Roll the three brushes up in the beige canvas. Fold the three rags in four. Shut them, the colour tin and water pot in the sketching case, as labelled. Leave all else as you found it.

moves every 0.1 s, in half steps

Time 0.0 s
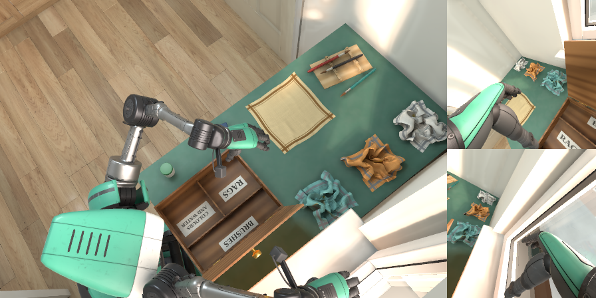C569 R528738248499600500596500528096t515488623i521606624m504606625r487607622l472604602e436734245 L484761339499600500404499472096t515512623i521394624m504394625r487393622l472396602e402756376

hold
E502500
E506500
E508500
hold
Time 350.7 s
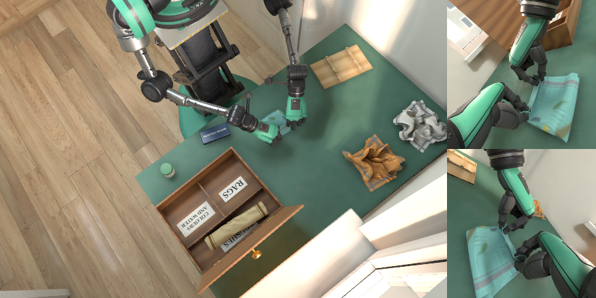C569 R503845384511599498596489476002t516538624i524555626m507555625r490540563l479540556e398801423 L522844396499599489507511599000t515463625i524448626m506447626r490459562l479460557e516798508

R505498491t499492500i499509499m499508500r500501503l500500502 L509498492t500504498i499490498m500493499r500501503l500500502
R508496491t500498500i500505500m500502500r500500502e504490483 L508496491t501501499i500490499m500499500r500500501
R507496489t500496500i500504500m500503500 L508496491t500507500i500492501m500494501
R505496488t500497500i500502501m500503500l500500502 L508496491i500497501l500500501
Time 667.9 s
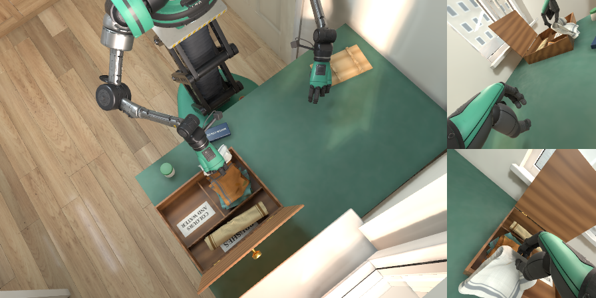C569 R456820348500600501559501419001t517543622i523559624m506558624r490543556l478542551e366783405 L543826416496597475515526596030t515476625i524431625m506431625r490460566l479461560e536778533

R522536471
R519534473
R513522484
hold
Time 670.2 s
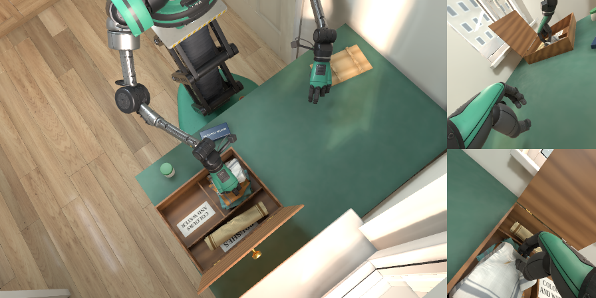C569 R465837334500600501559500419001t517543622i523559624m506558624r490543556l478542551e382785403 L543826416496597475515526596030t515476625i524431625m506431625r490460566l479461560e536778533

R511520485
R505512490
hold
R500498500
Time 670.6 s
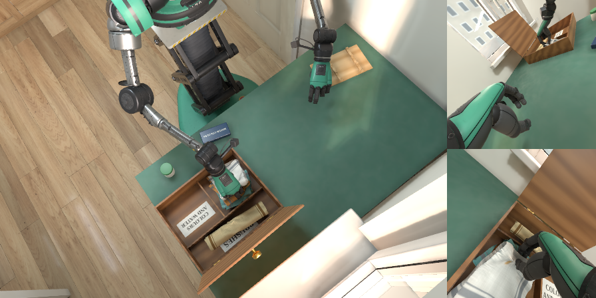C569 R466839332500600500559500419001t517543622i523559624m507558624r490543556l478542551e385785403 L543826416496597475515526596030t515476625i524431625m506431625r490460566l479461560e536778533

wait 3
Rt500506498i500495499m499496498r500500501l501499501
Rt499497501i501500500m500501500r500498503l501498503
Rt498487503i501506501m500507501r500499505l501498506
Rt498484503i500508501m500509501r500498505l501498507
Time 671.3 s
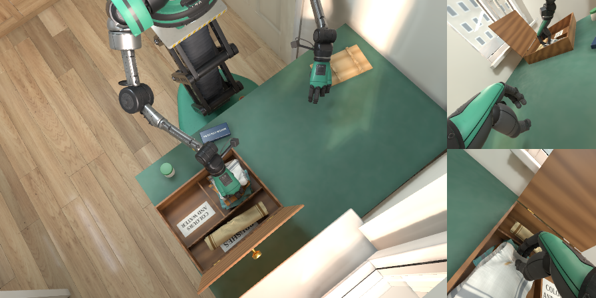C569 R467839332500600500559500419002t516542622i524559625m506559624r490542558l479541553e385785403 L543826416496597475515526596030t515476625i524431625m506431625r490460566l479461560e536778533

Rt499486502m500508501r500499504l500499505
Rr500500502l500499503
Rr500500502
Rr500500502
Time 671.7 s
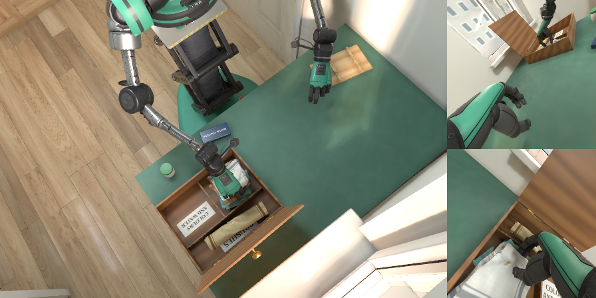C569 R467839332500600500559500419026t515526625i523567626m506568625r490541563l478539559e385785403 L543826416496597475515526596030t515476625i524431625m506431625r490460566l479461560e536778533

Rr500500502
Rr500500502
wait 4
R502496496
R505490490
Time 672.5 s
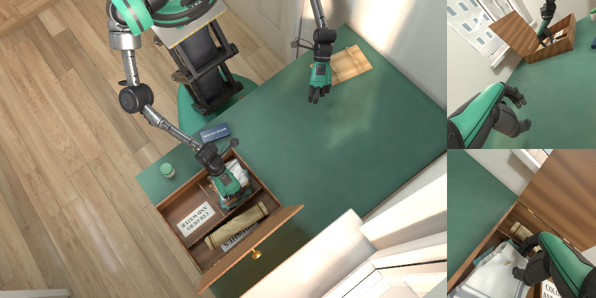C569 R467839332500600500559500419026t515526625i523567626m506568625r490541566l479539559e386785403 L543826416496597475515526596030t515476625i524431625m506431625r490460566l479461560e536778533

R510484487
R513482484
R513474484t500498500i500502500m500502500
R510466487
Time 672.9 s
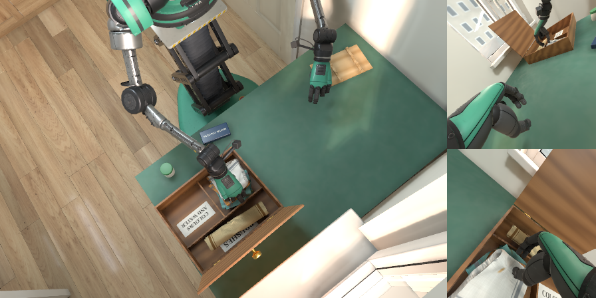C569 R469835328500600500559500419027t515526625i523568626m506568625r490541566l479539559e389783401 L543826416496597475515526596030t515476625i524431625m506431625r490460566l479461560e536778533

R505458493t500497500i500503500m500503500
R501458504
R498458510t500498500i500502500m500502500
R496460514
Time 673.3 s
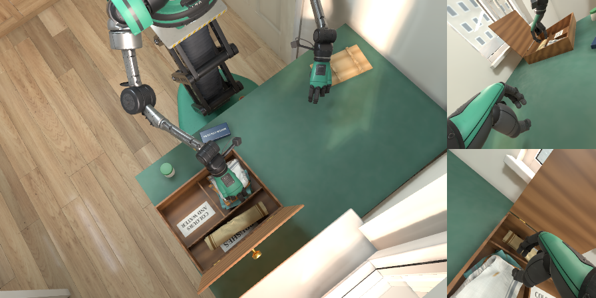C569 R470827328500600500559500419032t515523625i523571626m506571625r490541566l479539559e388781400 L543826416496597475515526596030t515476625i524431625m506431625r490460566l479461560e536778533

R493458519t500498500i500502500m500502500
R488456526
R485452531t500497500i500503500m500503500
R484452534e468492496
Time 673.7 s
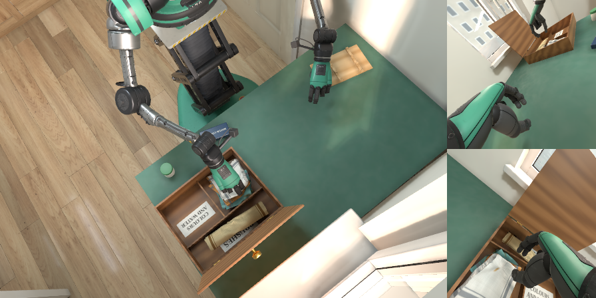C569 R468819332500600500559500419036t515521625i523572626m506573626r490541566l479539559e383781400 L543826416496597475515526596030t515476625i524431625m506431625r490460566l479461560e536778533

R489462527
R493480514
hold
hold
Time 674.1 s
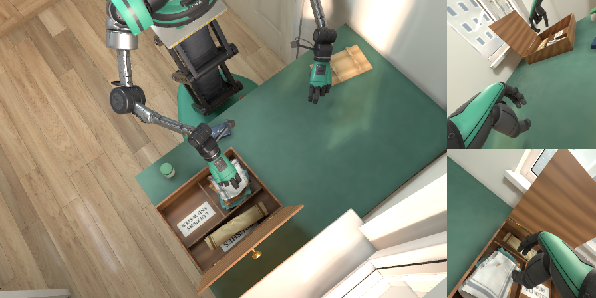C569 R466813337500600500559500419040t515520625i523574626m506575626r490541566l479539559e380780399 L543826416496597475515526596030t515476625i524431625m506431625r490460566l479461560e536778533

hold
R494500521500502500500t500495500i500504500m500504500
R486500543500504500500t500490500i500510500m500510500
R481500552500506500500t501485500i500515500m500515500
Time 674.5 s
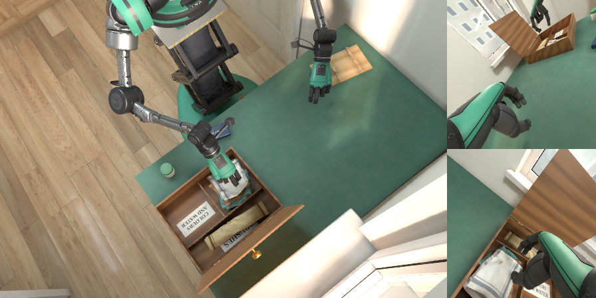C569 R465813341500600500558500418048t514516625i523578626m506578626r490541566l479539559e377781401 L543826416496597475515525596030t515476625i524431625m506431625r490460566l479461560e536778533

R481500552500506500500
R483500551500506500500
R483502551500506500500t500497500
R483502551501506502500
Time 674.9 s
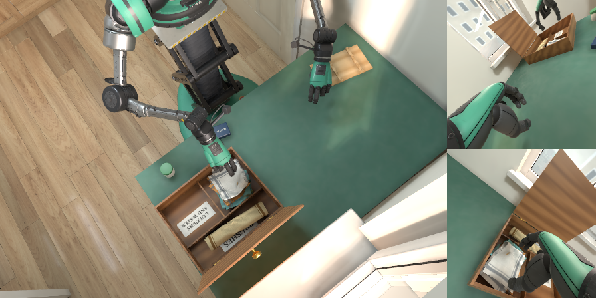C569 R461813350500600499554499416070t515504625i523590626m506590626r490541566l479539559e371783404 L543826416496597475515526596030t515476625i524431625m506431625r490460566l479461560e536778533

R481504552501506502500
R483504554500506500500
R481506555500506500500
R483508554501506502500
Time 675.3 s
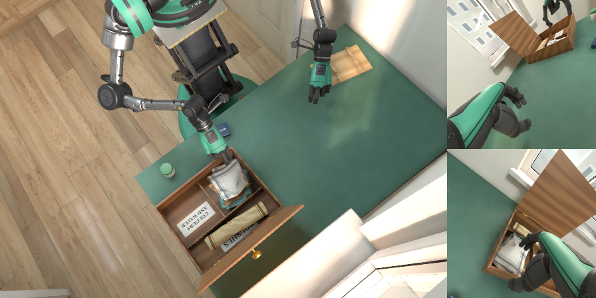C569 R457814362500600499550499413071t515503625i523590626m506590626r490541566l479539559e365785408 L543826416496597475515526596030t515476625i524431625m506431625r490460566l479461560e536778533

R483510554501506502500
R484512555502508499500
R483514554500508500500
R484516553501508502500e480504517
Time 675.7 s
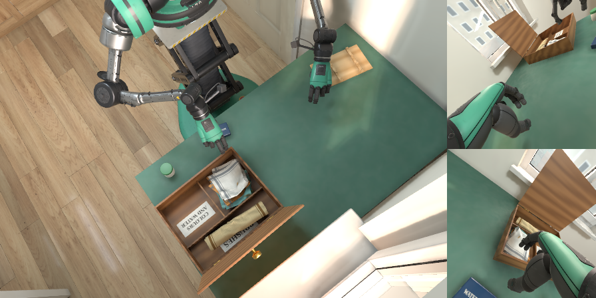C569 R454816374501600499545499411071t515503625i523590626m506590626r490541566l479539559e360787412 L543826416496597475515526596030t515476625i524431625m506431625r490460566l479461560e536778533

R483520551501508502500e482504515
R485524547500508500500
R485530544500508500500
R487532540500508500500
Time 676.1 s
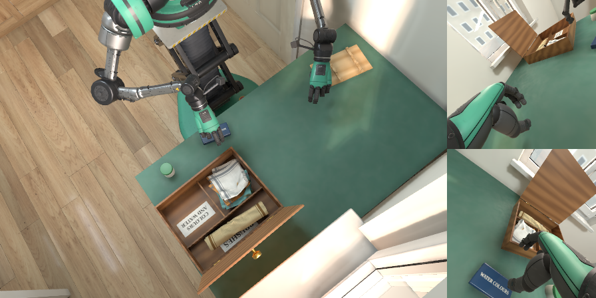C569 R451821384500600499540499408071t515503625i523590626m506590626r490541566l479539559e357788416 L543826416496597475515526596030t515476625i524431625m506431625r490460566l479461560e536778533

R488536536501508502500
R490542532503506500500
R491544526502506499500
R489550525500504500500
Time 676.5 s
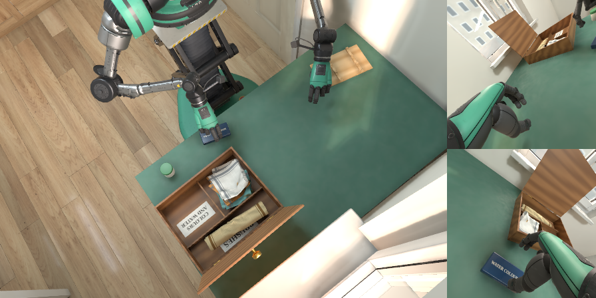C569 R449828390500600500536500407071t515503625i523590626m506590626r490541566l479539559e354790420 L543826416496597475515526596030t515476625i524431625m506431625r490460566l479461560e536778533

R491548521500504500500
R495530512
R497512505
hold
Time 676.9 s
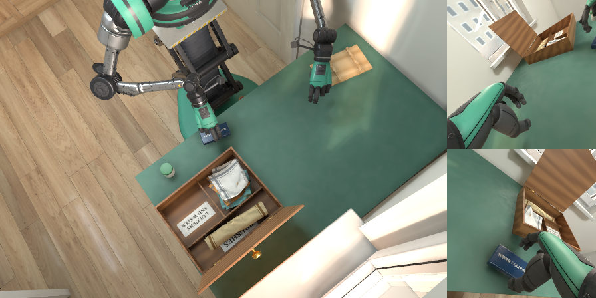C569 R447836393500600500534500406071t515503625i523590626m506590626r490541566l479539559e353792423 L543825416496597475515526596030t515476625i524431625m506431625r490460566l479461560e536778533

hold
R497512497t500499500i500502500
R496526495t500504500i500499500m500498500
R496534495t500501500i500499500m500499500
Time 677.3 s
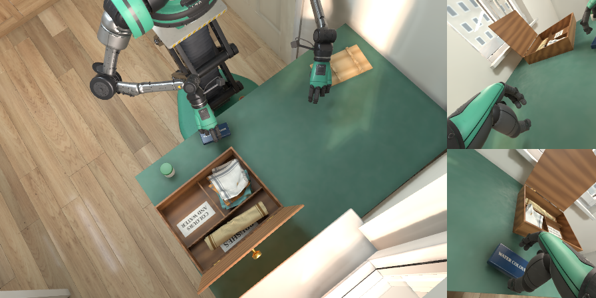C569 R447839393500600500534500406072t515503625i524591626m506590626r490541566l479539559e352792424 L543826416496597475515526596030t515476625i524431625m506431625r490460566l479461560e536778533

R496532495t500504500i500499500m500498500
R497528497t500500499
R497524500t500503500m500498500e500500500
R498520501t500509500i500496500m500495499r500500498l500501498e502500499
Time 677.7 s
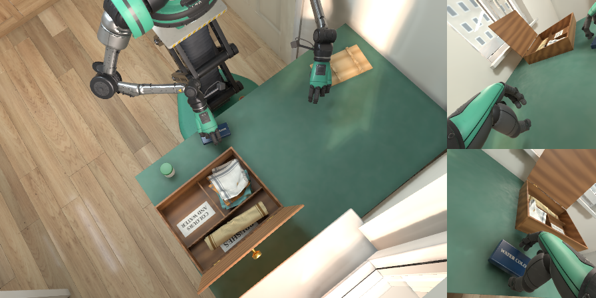C569 R446845392500600500534500406067t515506624i523590626m506588626r490541566l479539559e352792425 L543826416496597475515526596030t515476625i524431625m506431625r490460566l479461560e536778533

R500518500t500501501i500501500m500499500r500500501l501500500e503500500
R500510500t500498500i500498500
R500504500l500500501
Rm500501500
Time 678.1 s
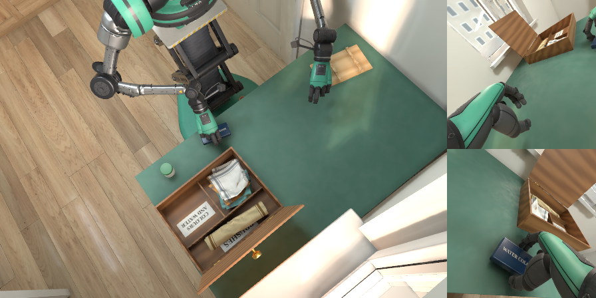C569 R446847392500600500534500406065t515507625i523588626m506587626r490541566l479539559e352792425 L543825416496597475515526596030t515476625i524431625m506431625r490460566l479461560e536778533

Rt500501500m500497500
Rt500508500i500494500m500491500
Rt500512500i500490500m500488500
Rt500511500i500490500m500495500
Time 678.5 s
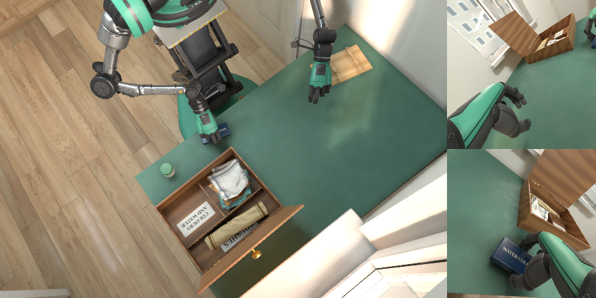C569 R446847392500600500534500406053t515512625i523582626m506580626r490541566l478539559e352792425 L543826416496597475515526596030t515476625i524431625m506431625r490460566l479461560e536778533

Rt500499500i500502500m500499500r500500499
Rt500508499i500500499m500496498r500500498l501500499
Rt501517497i499495499m500491497r500500497l501500497
Rt501522496i499491499m500489497r500500497
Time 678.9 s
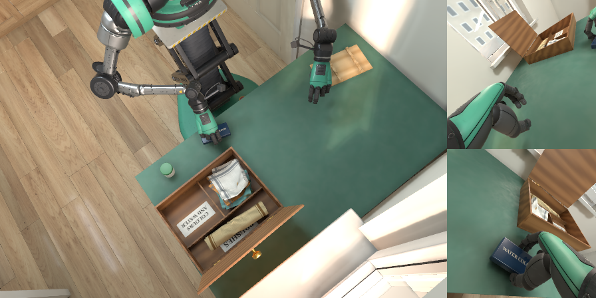C569 R446847392500600500534500406051t515514624i523581625m506580625r490541565l479539558e352792425 L543826416496597475515526596030t515476625i524431625m506431625r490460566l479461560e536778533

Rr500500497
Rt501523496i500488499m499484497r500500497l501500498
Rr500500497l501501498
Rr500500497l500501498
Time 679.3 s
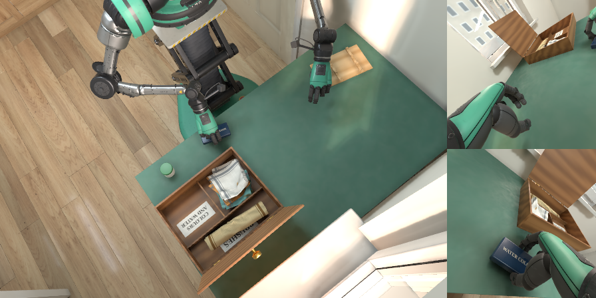C569 R446847392500600500534500406049t516515625i524579625m506579626r490541561l479540555e352792425 L543826416496597475515526596030t515476625i524431625m506431625r490460566l479461560e536778533

Rr500500497l500500498
Rt501524495m500486496l500500498
Rr500501497l500501498
hold
hold
Rr499501499l500501499
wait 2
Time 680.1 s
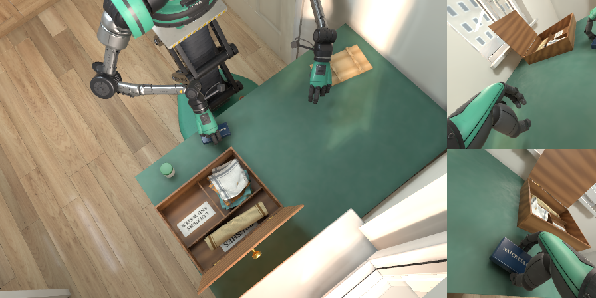C569 R446847392500600500534500406049t516514624i524579625m506578625r490542556l478542551e352792425 L543826416496597475515526596030t515476625i524431625m506431625r490460566l479461560e536778533

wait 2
R500492500
R500486500
R500482500
R500480500
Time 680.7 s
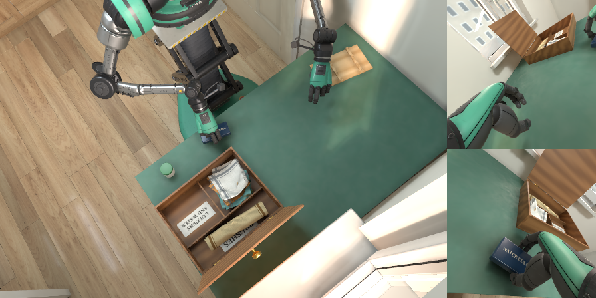C569 R446845392500600500534500406049t516514624i524579625m506578625r490542556l478542551e352792424 L543826416496597475515526596030t515476625i524431625m506431625r490460566l479461560e536778533

R500464497
R499450493
R498444486
R497446481500498500500
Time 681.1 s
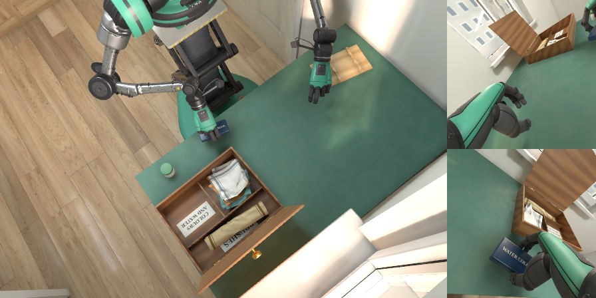C569 R446837391500600500534500406049t516514624i524579625m506578625r490542556l478542551e352790422 L543826416496597475515526596030t515476625i524431625m506431625r490460566l479461560e536778533

R494448474
R493452467500496500500
R491458461500494500500
R488462455498494501500
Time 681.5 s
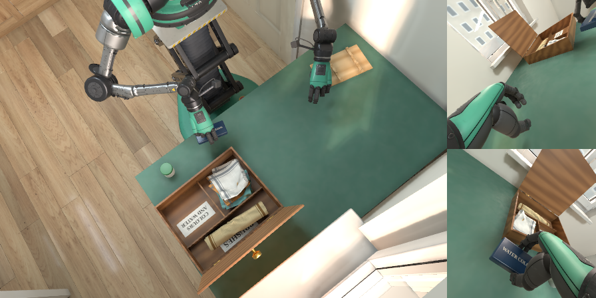C569 R444827384500600500537500407049t516514624i524579625m506578625r490542556l478542551e350786418 L543826416496597475515526596030t515476625i524431625m506431625r490460566l479461560e536778533

R489466449498494501500
R490472448500494500500
R489478447500494500500
R487480448500494500500e492474481
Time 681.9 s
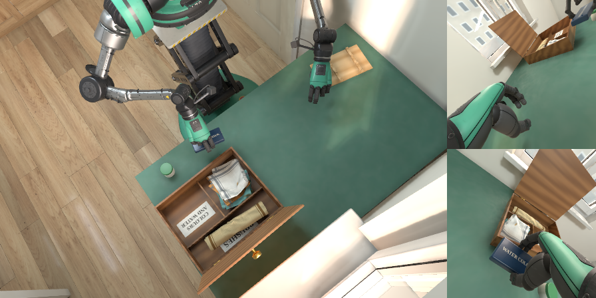C569 R442821374500600500541500409049t516514624i524579625m506578625r490542556l478542551e349782414 L543826416496597475515526596030t515476625i524431625m506431625r490460566l479461560e536778533

R489486447500494500500e490474482
R489490447500494500500e496480485
R488494445500494500500
R489494444499494498500
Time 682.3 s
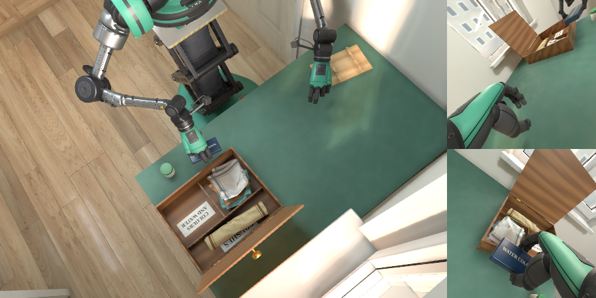C569 R440819362500600500544500410049t516514624i524579625m506578625r490542556l478542551e348777411 L543826416496597475515526596030t515476625i524431625m506431625r490460566l479461560e536778533

R489496444499492498500
R491498442500492500500
R491498442500494500500
R492500441500494500500
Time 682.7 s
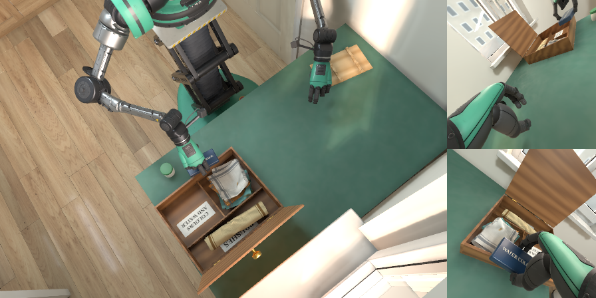C569 R438819351500600501549500413049t516514624i524579625m506578625r490542556l478542551e349776409 L543826416496597475515526596030t515476625i524431625m506431625r490460566l479461560e536778533

R490498438498494501500
R490498438497494500500
R490496438499494498500
R490496438500494500500
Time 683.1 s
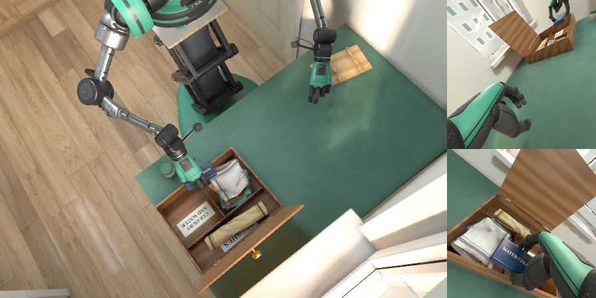C569 R436819338500600500553500415049t516514624i524579625m506578625r490542556l478542551e352775406 L543826416496597475515526596030t515476625i524431625m506431625r490460566l479461560e536778533

R490496438500496500500
R490500438500496500500
R492502441499494498500
R491504442497494500500
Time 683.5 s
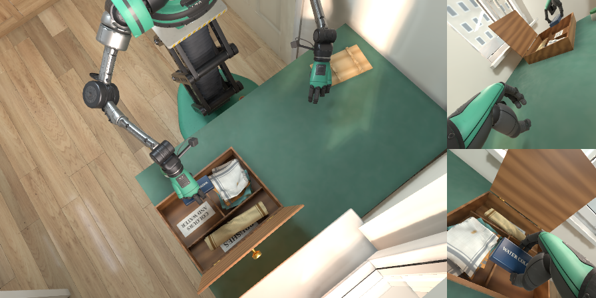C569 R434819325500600501556500417049t515514624i524579625m506578625r490542556l478542551e358775402 L543826416496597475515526596030t515476625i524431625m506431625r490460566l479461560e536778533

R492510447498496501500
R492514450500496500500
R493522454500494500500
R492528457
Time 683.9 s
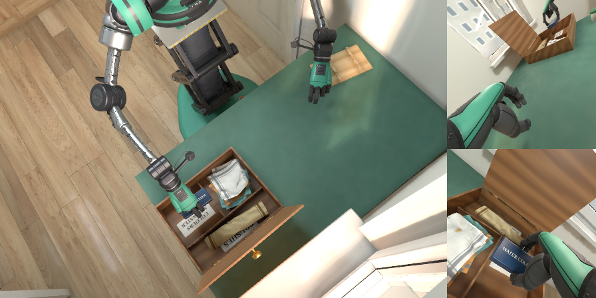C569 R432823314500600501559501420049t515514624i524579625m506578625r490542556l478542551e365775399 L543826416496597475515526596030t515476625i524431625m506431625r490460566l479461560e536778533

R493536464497496500500
R494542468
R495548473500498500500
R496548477500498500500
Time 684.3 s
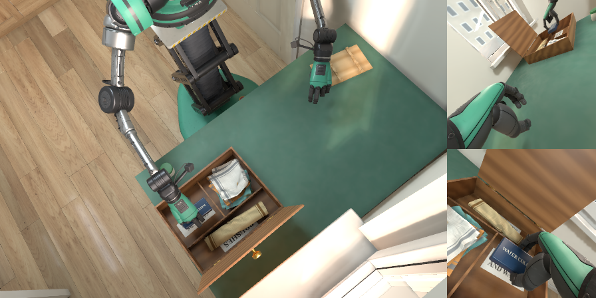C569 R431831307500600500561500421049t515514624i524579625m506578625r490542556l478542551e373775397 L543826416496597475515525596030t515476625i524431625m506431625r490460566l479461560e536778533

R498532486
hold
hold
hold
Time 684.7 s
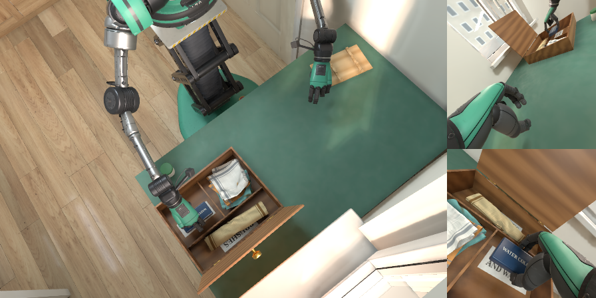C569 R430836305500600500562500421049t516514624i524579625m506578625r490542556l478542551e376775397 L543826416496597475515525596030t515476625i524431625m506431625r490460566l479461560e536778533

hold
hold
R499508498
R497516497
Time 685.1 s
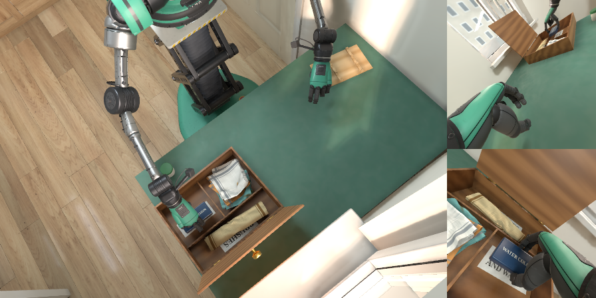C569 R430837305500600500562500421049t516514624i524579625m506578625r490542556l478542551e376776397 L543826416496597475515526596030t515476625i524431625m506431625r490460566l479461560e536778533

R497520497
R497520497
R497522497
R497520497
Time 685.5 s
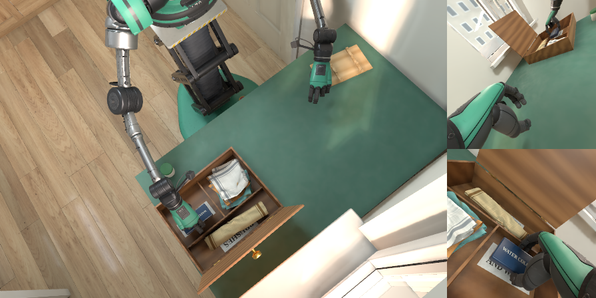C569 R430841304500600500562500421049t516514624i524579625m506578625r490542556l478542551e379776397 L543826416496597475515526596030t515476625i524431625m506431625r490460566l479461560e536778533

R499516498
R499512498
R500510500
R500508500
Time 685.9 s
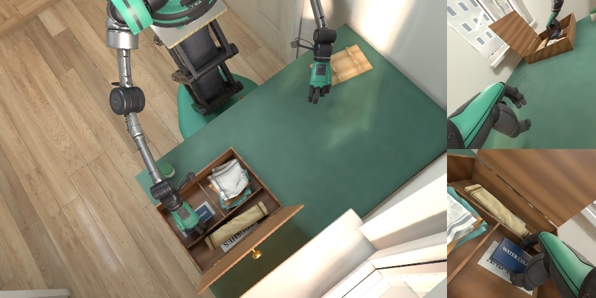C569 R430844304500600500562500421049t516514624i524579625m506578625r490542556l478542551e381776397 L543826416496597475515526596030t515476625i524431625m506431625r490460566l479461560e536778533

R500510500
R500508500
R501504502
R500500500
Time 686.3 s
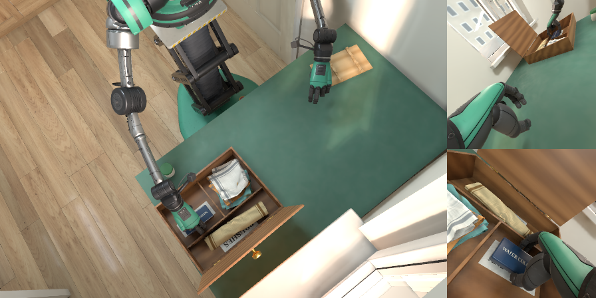C569 R430846304500600500562500421049t516514624i524579625m506578625r490542556l478542551e382776397 L543826416496597475515525596030t515476625i524431625m506431625r490460566l479461560e536778533

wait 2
Rt500518497i499492499m500490498r500501499
Rt500506500i500497500m500496500r500501500
Rt500499500i500501500m500501500r500499500
Rt500499500i500502500m500501500r500499500
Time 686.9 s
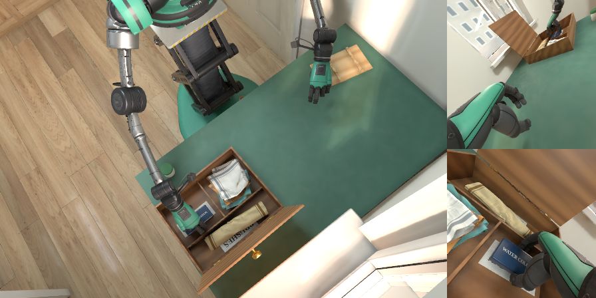C569 R430846304500600500562500421051t515513625i524579626m507579626r490542556l478542551e382776397 L543826416496597475515525596030t515476625i524431625m506431625r490460566l479461560e536778533

Rt500499500i500502500m500502500
Rt500498500i500503500m500502500
Rt500496500i500504500m500505500r500500502l500499501
Rt500497500i500503500m500504500r500499504l500500503
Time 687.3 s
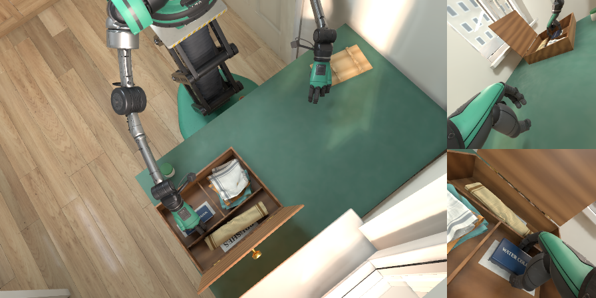C569 R430846304500600500562500421057t515510625i524583626m507582626r490541557l478542551e382776397 L543826416496597475515526596030t515476625i524431625m506431625r490460566l479461560e536778533

Rl501498505
Rr500499506l500499503
Rt500501500m499500499l501498505
Rr500500504
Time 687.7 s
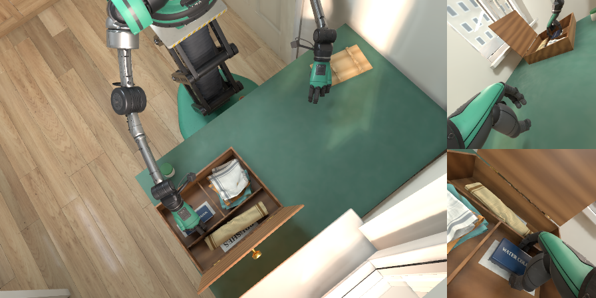C569 R430846304500600500562500421061t515508625i524584626m507584626r490540562l478540556e382776397 L543826416496597475515526596030t515476625i524431625m506431625r490460566l479461560e536778533

Rr500500502l501499503
Rr500500502
Rl500500501
hold
R500498500
R500488500
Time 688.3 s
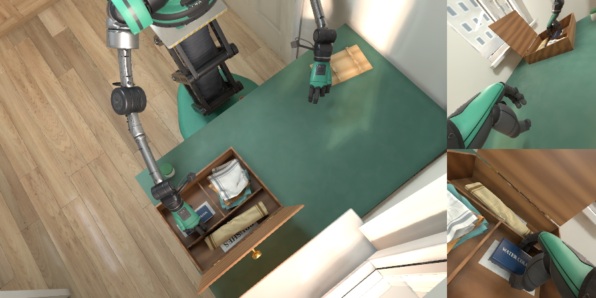C569 R430846304500600500562500421060t515509625i524584626m506584625r490540566l479539559e382776397 L543826416496597475515526596030t515476625i524431625m506431625r490460566l479461560e536778533

R498474501
R498468501
R498466504t500497500i500503500m500504501
R497456505500506500500t500496500i500504500
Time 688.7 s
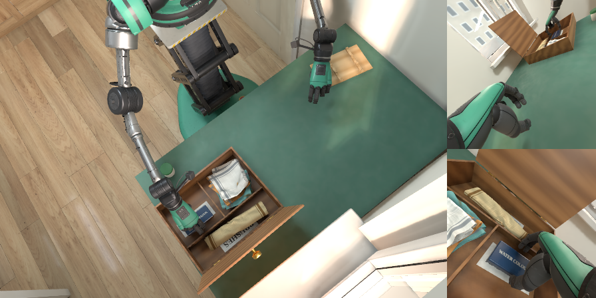C569 R429840304500600500562500421061t515509625i524585626m506585625r490540566l479539560e378776397 L543826416496597475515526596030t515476625i524431625m506431625r490460566l479461560e536778533

R496446508500510500500
R495442512500512500500m500501500
R491448518500512500500
R487454524502514499500
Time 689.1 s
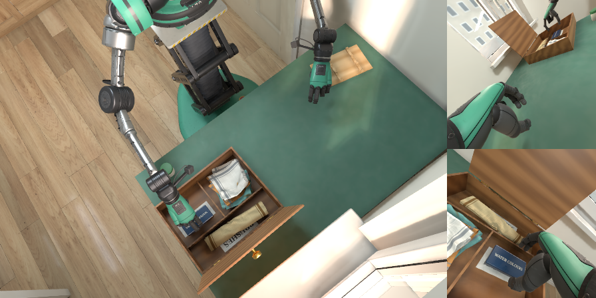C569 R428829307500600499555499417067t515506625i524588626m506588626r490540566l479539560e370775398 L543826416496597475515526596030t515476625i524431625m506431625r490460566l479461560e536778533

R482462531502518499500e448492510
R478468536502518499500
R474474543501518502500
R472480547501518502500
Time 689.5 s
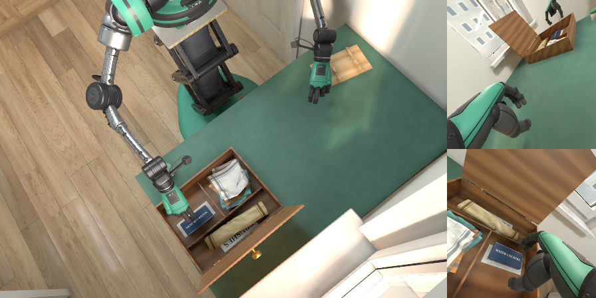C569 R424822314500600500544500410067t515506625i524588626m506588626r490540566l479539560e359774401 L543826416496597475515526596030t515476625i524431625m506431625r490460566l479461560e536778533

R467484551500518500500
R467488554502518499500
R467490554502518499500
R467492554503518500500
